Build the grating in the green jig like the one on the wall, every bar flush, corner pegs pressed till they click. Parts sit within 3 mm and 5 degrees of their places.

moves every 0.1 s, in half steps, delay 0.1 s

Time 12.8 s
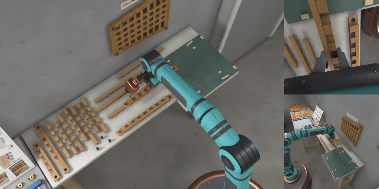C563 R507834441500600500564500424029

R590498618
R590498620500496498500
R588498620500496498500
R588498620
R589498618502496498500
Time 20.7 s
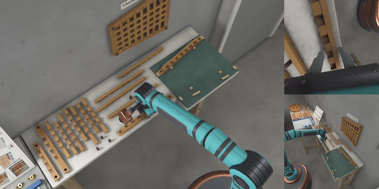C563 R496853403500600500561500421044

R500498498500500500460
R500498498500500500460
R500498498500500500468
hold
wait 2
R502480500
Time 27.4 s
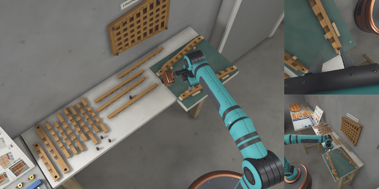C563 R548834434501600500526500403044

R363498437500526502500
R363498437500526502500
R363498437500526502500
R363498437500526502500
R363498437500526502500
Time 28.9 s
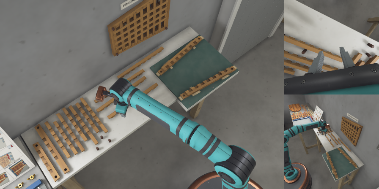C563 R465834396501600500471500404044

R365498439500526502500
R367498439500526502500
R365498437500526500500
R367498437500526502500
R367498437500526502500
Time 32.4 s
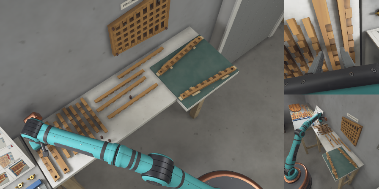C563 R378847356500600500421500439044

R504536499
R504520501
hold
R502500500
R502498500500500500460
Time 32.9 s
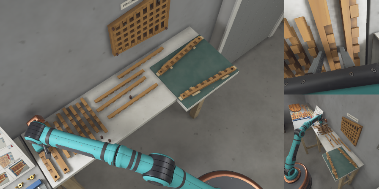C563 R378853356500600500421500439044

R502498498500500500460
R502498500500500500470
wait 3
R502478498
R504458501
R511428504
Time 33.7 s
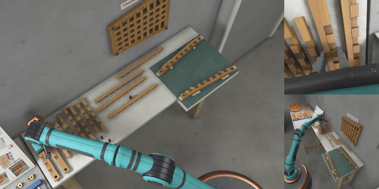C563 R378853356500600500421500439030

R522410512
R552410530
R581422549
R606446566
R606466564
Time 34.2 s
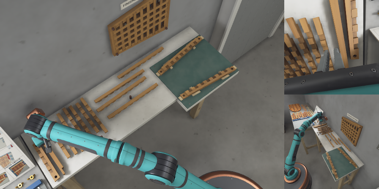C563 R386837362500600500421500439000

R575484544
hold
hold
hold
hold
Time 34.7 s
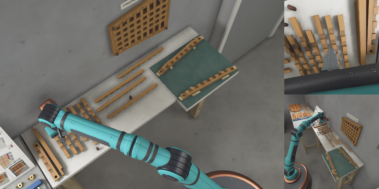C563 R397835369500600500421500439000

R493486493500500500532
R480478484
R459476470
R440480459500498500500
R424490450
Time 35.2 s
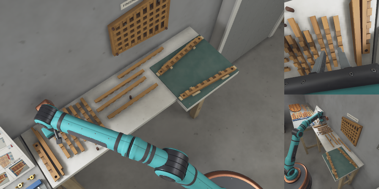C563 R392832365500600500421500439032

R415498444
R419508445500498502500
R432518451
R453526465
R473528479
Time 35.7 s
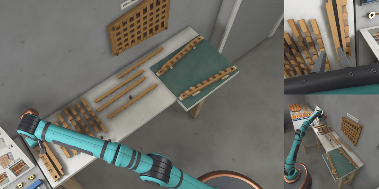C563 R376834355500600501422500437032

R489522492
hold
hold
hold
hold
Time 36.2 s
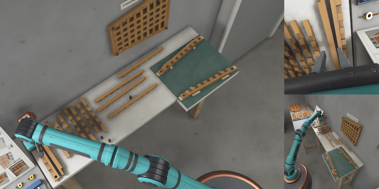C563 R375837354499600500422500438032

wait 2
R504512499500498498500
R502528498
R502544498
R502550498
R504544499
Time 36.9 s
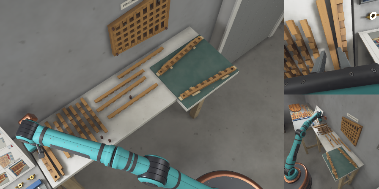C563 R375844354500600500422501437032

R504534499
R504520501
hold
R502500500
R502498500500500500468
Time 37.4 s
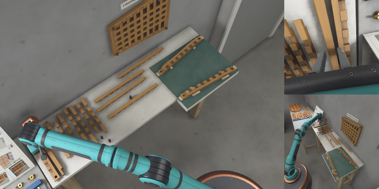C563 R375849354500600500422501437032

hold
hold
hold
R502494498
R502478500500502502500
R506458503502504502500
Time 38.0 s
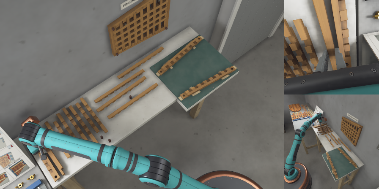C563 R375848353501600500422501437019

R522436512503510505500
R542426526507514505500
R571432543509520508500
R596446562512524510500
R615464574512528512500
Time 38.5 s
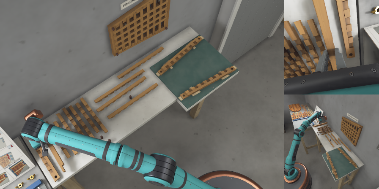C563 R383836360497600505416500446019

R624480577512528514500
R626490580512528514500
R626494580512528514500
R626494580512528514500
R628494580512528514500
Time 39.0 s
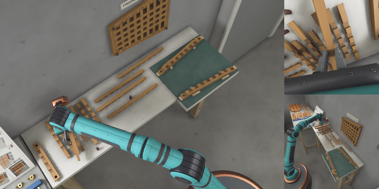C563 R408834376488598514407494463019

R628494580512528514500
R628494580512528514500
R626494580511528516500
R626494580509528518500
R628494580509528518500
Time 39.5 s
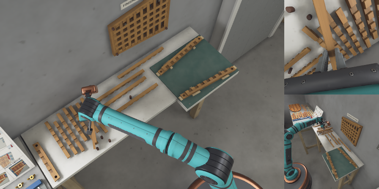C563 R433834393481595524403485482019

R628494580509526518500
R628494580509526518500
R628494580509526518500
R628494580507526519500
R626494580507526519500
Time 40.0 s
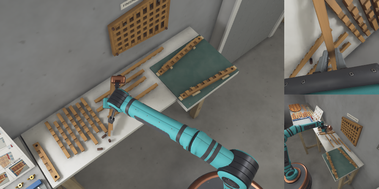C563 R458834409474591533404473499019

R626494580507526519500
R626494580506526521500
R626494580506526521500
R626494578506526521500
R626494578506526521500
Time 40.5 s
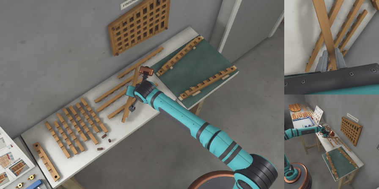C563 R484833426467585541410458514019

R626494580506524523500
R626494580504524523500
R626494580504524523500
R626494580504524523500
R626494578504522525500
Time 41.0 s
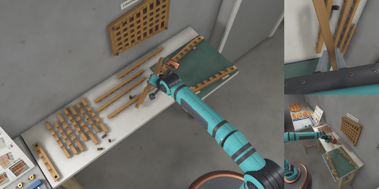C563 R509833442461578549422444528019

R626492578504522525500
R621492575504520525500
R588494554503516517500
hold
R517496509
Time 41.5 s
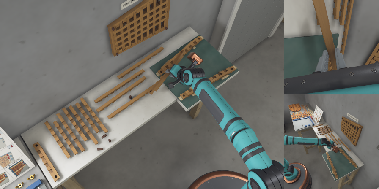C563 R529832456457571555435433535019

hold
hold
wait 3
R497498495
hold
R497498495
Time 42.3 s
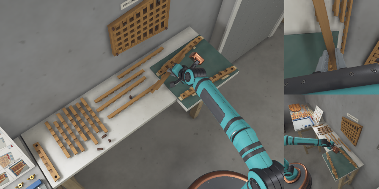C563 R529832456457571556435433536019

R499496496
hold
hold
R538496523501506508500
R579496549501512518500
R612498569502518525500
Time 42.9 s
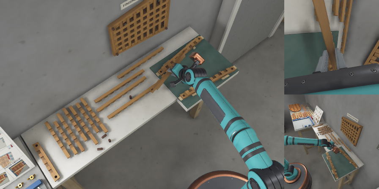C563 R534832459456569557439430537019

R623504575501520527500
R615520570501520527500
R603538561502518525500
R577556546502514523500
R553564532503512519500
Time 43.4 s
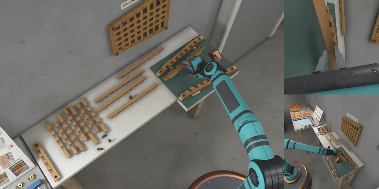C563 R555838473451561562457421544019

R530558516501510514500
R515546505
R509526496
R508512487
R511502482
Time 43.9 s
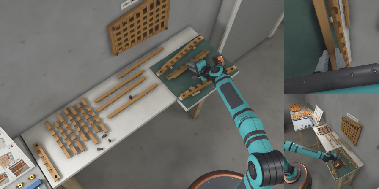C563 R560847475450557565465418545019

R512498480500500500510
R514498480500500500504
R514498480
R514498480
R511496482
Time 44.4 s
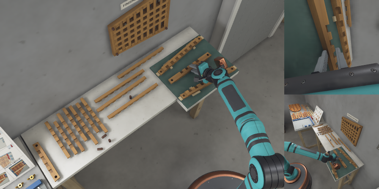C563 R562847471450557565465418545023

R511494482
R511494482
R514488480
R512480480
R511464484
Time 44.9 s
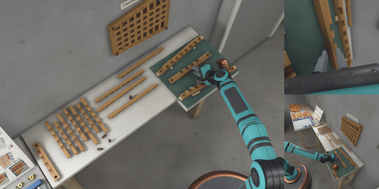C563 R565846468450557565465418545023

R506452489498500500509
R501458496491500494500
R495474503480500486500
R490490508471500479500
R490496510465500471500
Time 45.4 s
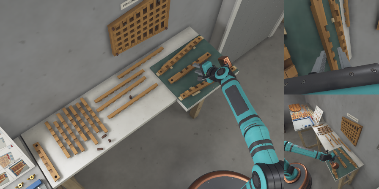C563 R565840468453565559460424552032

R490498510461500469500
R492498511459500468500
R494498513459502468500
R494496511459500468500
R494494511459500468500
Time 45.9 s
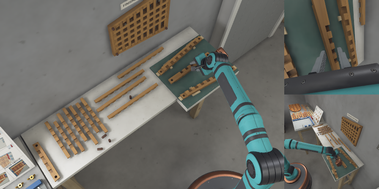C563 R563840470470588538446452569032

R492494509459500468500
R490494508461500469500
R490492508463500471500
R491492506466500474500
R493492505470500476500
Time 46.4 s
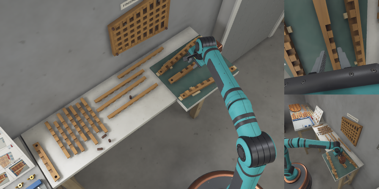C563 R561839473490599513440484578032

R495494503475500481500
R495494503480500486500
hold
hold
hold
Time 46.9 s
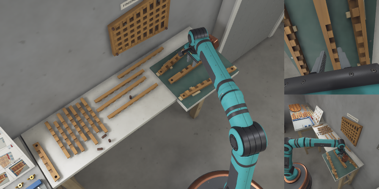C563 R561838474500600500439500579032

hold
hold
R501482496500498500512
R501472496
R501480496
R501500496
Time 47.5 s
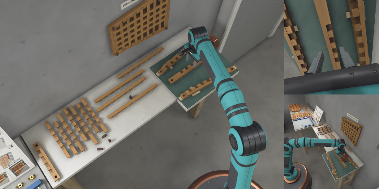C563 R561836474500600500439500579044

R500520498
R500528498502500500500
R501522496
hold
hold
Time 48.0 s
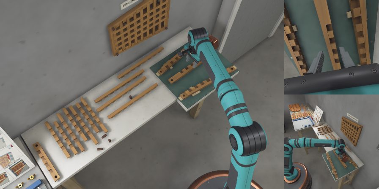C563 R561840474500600501438499579044

hold
hold
R498512498
R498528498
R498544498
R500550500
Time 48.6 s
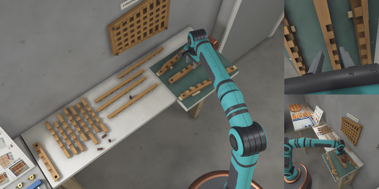C563 R561843473500600501438499579044

R500544498
R500536498
R500520498
hold
hold
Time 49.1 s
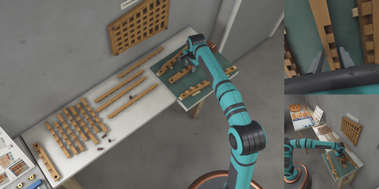C563 R561851474500600501438499579044

R501498496500500500460
R501498496500500500460
R500498498500500500461
R500498498
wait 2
R498480498
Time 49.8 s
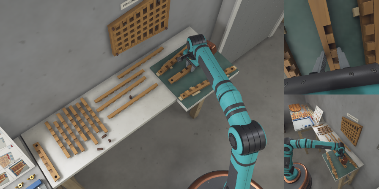C563 R561851474500600501438499579030

R500462498
R500444498500492500500
R504438499500484500500
R511440504500472500500
R521446510500462500500
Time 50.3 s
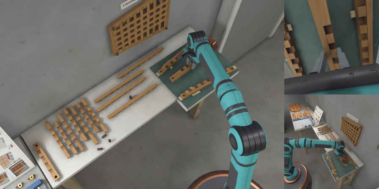C563 R561843474500600500433500574030

R531454518500456500500
R541464522500452500500
R546472527500452500500
R548480529500452500500
R550484529500452500500
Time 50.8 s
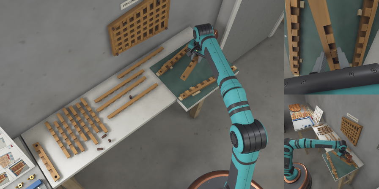C563 R569836479500600500412500548030

R550488529502452498500
R552490530502452498500
R552492530502452500500
R549496531500450500500
R551496532500452500500
